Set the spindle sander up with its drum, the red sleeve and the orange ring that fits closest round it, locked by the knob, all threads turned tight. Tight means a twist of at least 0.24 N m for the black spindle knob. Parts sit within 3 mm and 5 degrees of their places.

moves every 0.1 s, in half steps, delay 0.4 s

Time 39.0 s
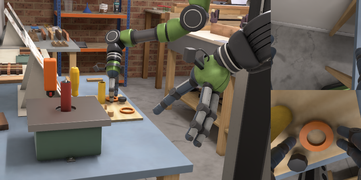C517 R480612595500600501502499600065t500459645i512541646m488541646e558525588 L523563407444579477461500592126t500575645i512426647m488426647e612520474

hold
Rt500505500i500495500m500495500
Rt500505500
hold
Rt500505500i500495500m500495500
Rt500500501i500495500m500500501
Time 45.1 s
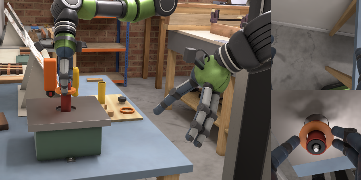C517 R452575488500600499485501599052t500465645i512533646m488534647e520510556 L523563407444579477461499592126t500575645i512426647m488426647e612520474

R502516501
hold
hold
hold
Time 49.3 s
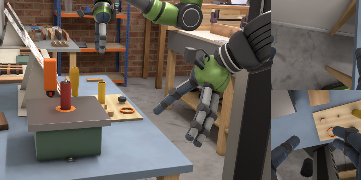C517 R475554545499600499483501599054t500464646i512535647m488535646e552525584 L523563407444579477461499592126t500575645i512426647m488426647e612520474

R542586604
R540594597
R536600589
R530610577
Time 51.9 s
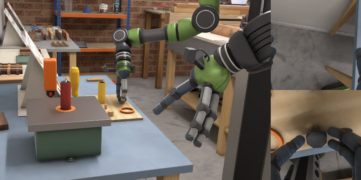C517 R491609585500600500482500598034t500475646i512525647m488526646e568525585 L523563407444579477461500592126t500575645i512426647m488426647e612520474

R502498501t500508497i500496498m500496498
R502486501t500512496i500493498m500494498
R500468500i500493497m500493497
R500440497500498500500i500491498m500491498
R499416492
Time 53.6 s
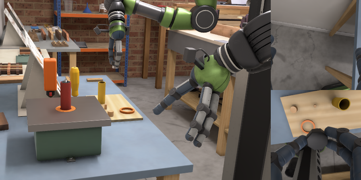C517 R482565564500600500473499596028t500478645i512522647m488523647e562525586 L523563407444579477461500592126t500575645i512426647m488426647e612520474

R456444382497488500500
R455450379500490500500
R452458377500490500500
R453466375499490502500
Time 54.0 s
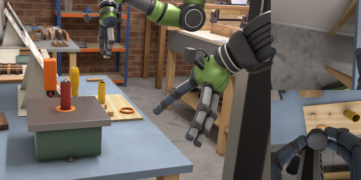C517 R475553545500600500466500594028t500478645i512522647m488523647e548524583 L523563407444579477461500592126t500575645i512426647m488426647e612520474

R452474374497490500500
R453484372497490500500
R452496374499490502500
R453510375499492502500
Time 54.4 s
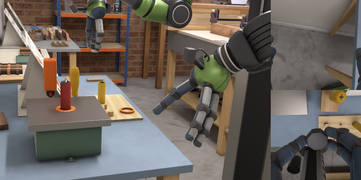C517 R467546525500600501460500592028t500478645i512522647m488523647e534520574 L523563407444579477461500592126t500575645i512426647m488426647e612520474

R456532385499492502500
R462552397499494502500
R474564428499494502500
R484562458
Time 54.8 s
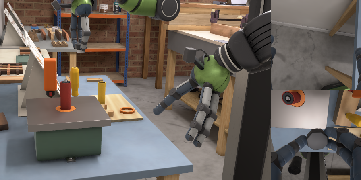C517 R458545503500600500455500589028t500478645i512522647m488523647e521513562 L523563407444579477461500592126t500575645i512426647m488426647e612520474

R494544485
hold
hold
hold
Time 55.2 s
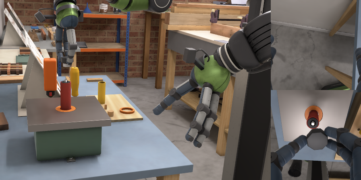C517 R453554489500600501452500588028t500478645i512522647m488523647e515506554 L523563407444579477461499592126t500575645i512426647m488426647e612520474

hold
hold
R503506500
R503512500
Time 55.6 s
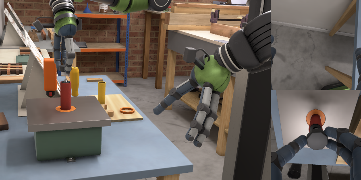C517 R452557488500600500452500588028t500478645i512522647m488523647e515506553 L523563407444579477461499592126t500575645i512426647m488426647e612520474

R506516499
R504516501
R504514501
R502512501500502500500
R502508501500518500500
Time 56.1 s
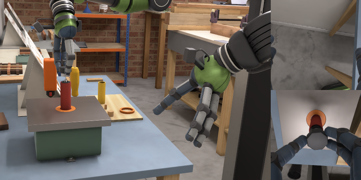C517 R452559488500600500452500588028t500478645i512522647m488523647e515506553 L523563407444579477461499592126t500575645i512426647m488426647e612520474

R502504501500536500500
R502502501500556500500
R502502501497570500500
R502500501497578500500
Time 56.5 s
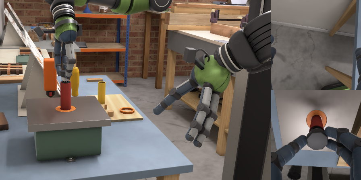C517 R453561488500600500454500589027t500478645i512522647m488523647e516506553 L523563407444579477461499592126t500575645i512426647m488426647e612520474

R500500503497580500500
R502500501498574499500
R502500501500562500500
R502496501500540500500
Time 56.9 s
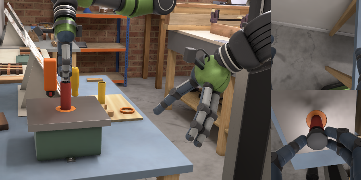C517 R453561488500600500488500599027t500478645i512522647m488523647e521510556 L523563407444579477461499592126t500575645i512426647m488426647e612520474

R502490501
R502490501499508502500
R502490501
hold
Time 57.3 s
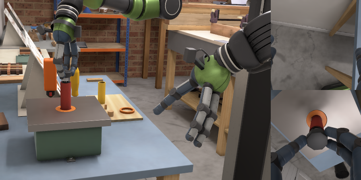C517 R452561488500600500525500597027t500478645i512522647m488523647e525513558 L523563407444579477461499592126t500575645i512426647m488426647e612520474

hold
hold
R504496505t500507498i500493497m500493497
R503498510t500502499i500498499m500498499
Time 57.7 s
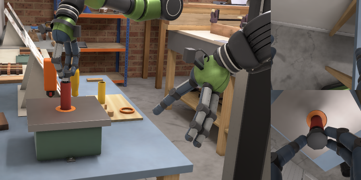C517 R452561488500600500528500596028t500478645i512522647m488523647e526514558 L523563407444579477461499592126t500575645i512426647m488426647e612520474

R507500518t500499500i500501500m500501500
R508500526t500498500i500503501m500503501
R510500533t500498500i500505501m500505501
R507500538t500500499i500506500m500505500
R486502535501500498500t500503499
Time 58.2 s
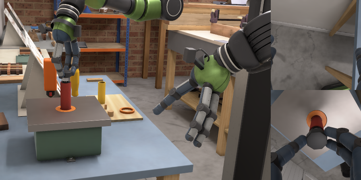C517 R452561488499600499528501596029t500476645i512522647m488522646e526514559 L523563407444579477461499592126t500575645i512426647m488426647e612520474

R462504527
R445502504t500511498
R446502482t500512498
R462500474
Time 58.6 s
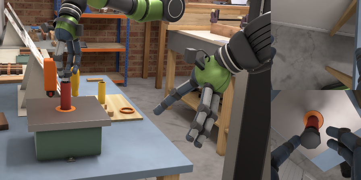C517 R453560492499600499528501596047t500463647i512527647m488527647e528515561 L523564407444579477461499592126t500575645i512426647m488426647e612520474

R482500481t500500501
Rt500498501
Rt500497501
hold
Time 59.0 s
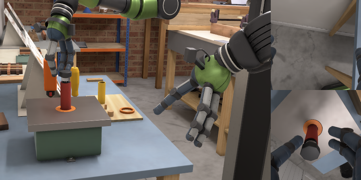C517 R445560492500600500528500596038t500473645i512528647m488528647e520511557 L523563408444579477461500592126t500575645i512426647m488426647e612520474

Rt500499500
R504498491
R508500469
R524498458
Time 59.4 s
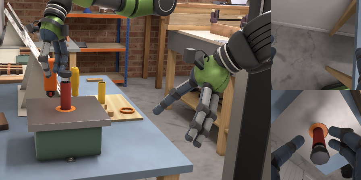C517 R444561490500600500528500596040t500472646i512528647m488528647e520510557 L523563407444579477461499592126t500575645i512426647m488426647e612520474

R543498460
R563498469
R578500473m500489499
R576500485m500482498
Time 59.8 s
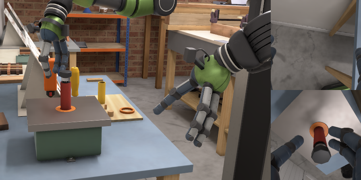C517 R444561487500600500528500596041t500471646i512528647m488528647e519509555 L523563407444579477461500592126t500575645i512426647m488426647e612520474

R573502502i500493499m500481498
R554502528i500485498m500490498
R524500555i500487498m500499500
R493498567i500496500m500504501
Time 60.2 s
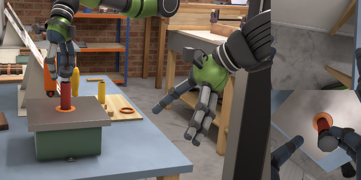C517 R452561484499600500527500596050t500471646i512539648m488537648e525512555 L523563408444579477461500592126t500575645i512426647m488426647e612520474

R463498560i500501500
R443500543
R432500527i500502500
R423502513t500508499
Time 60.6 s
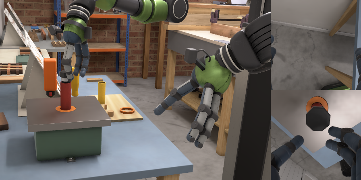C517 R460561487499600500528500596037t500471646i512526646m488524646e531517561 L524564407444579477461499592126t500575645i512426647m488426647e612520474

R431502489t500514498
R454500465t500512498
R481496446t500503499
R516496445t500499500
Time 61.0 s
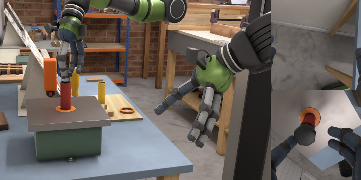C517 R452561493500600499527501596050t500461647i512528646m488527647e525514560 L524564407444579477461499592126t500575645i512426647m488426647e612520474

R544496455
R562498467
R576500472m500490498
R574500485m500483498
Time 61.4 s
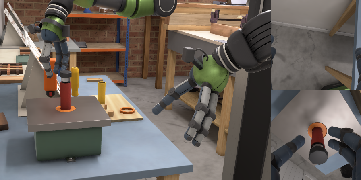C517 R444561488500600500528500596037t500473645i512528646m488527647e519509555 L523563408444579477461500592126t500575645i512426647m488426647e612520475

R573500502i500493499m500482497
R553502529i500485499m500491499
R524500555i500487498m500499500
R492500564i500496500m500503501
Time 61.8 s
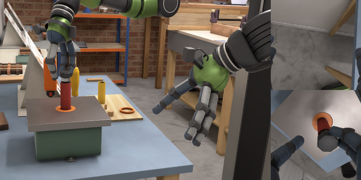C517 R452561484499600500528500596049t500472645i512539647m488536648e525512555 L523563408444579477461500592126t500575645i512426647m488426647e612520474

R464498558i500501500
R445498544m500503501
R431498529m500502500
R423500513
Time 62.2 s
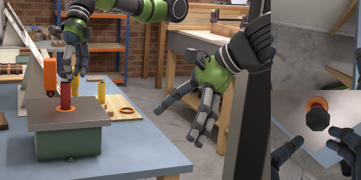C517 R460561487499600500528500596037t500472645i512526646m488524646e531517561 L524564407444579477461499592126t500575645i512426647m488426647e612520474

R430502490t500514499
R454500465t500512499
R481498446t500503500
R515496444t500499500
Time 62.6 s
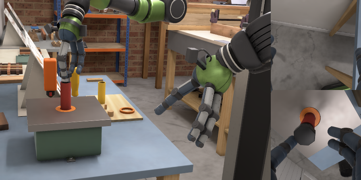C517 R452561493500600499527501596050t500461646i512528646m488528647e525514560 L524564407444579477461499592126t500575645i512426647m488426647e612520474

R544498455
R562498467t500498500
R576500472m500490499
R574498485m500483498
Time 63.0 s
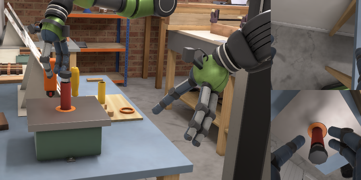C517 R444561488500600500528500596038t500473645i512528646m488528646e519509555 L523563408444579477461500592126t500575645i512426647m488426647e612520475

R573500502m500482498
R554502528i500485499m500491499
R525500554i500487498m500500501
R494500565i500495500m500503501
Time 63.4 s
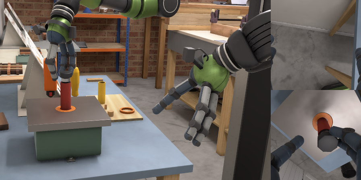C517 R452561484499600500528500596050t500471645i512539647m488537647e525512555 L523563408444579477461500592126t500575645i512426647m488426647e612520474

R463498560i500501500
R445500544m500502500
R431498529
R423500513t500508499
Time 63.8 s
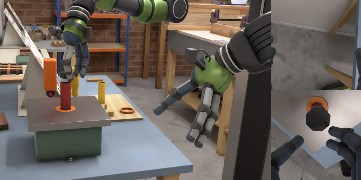C517 R460561487499600500528500596038t500471645i512526646m488525646e531517561 L524564407444579477461499592126t500575645i512426647m488426647e612520474

R430502490t500514498
R450500477t500512498
R472496477t500503500
Rt500499500
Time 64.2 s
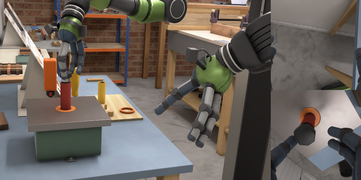C517 R452561493500600499527501596050t500460646i512528646m488527647e526514560 L524563407444579477461499592126t500575645i512426647m488426647e612520474

Rt500497501
R503498500
hold
R501500498
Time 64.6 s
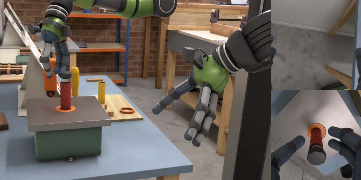C517 R443561491500600500528500596038t500473645i512528646m488528647e520510557 L523563408444579477461500592126t500575645i512426647m488426647e612520475

R507500480500496500500
R517498460500492500500
R538498456500488500500
R555498466500488500500
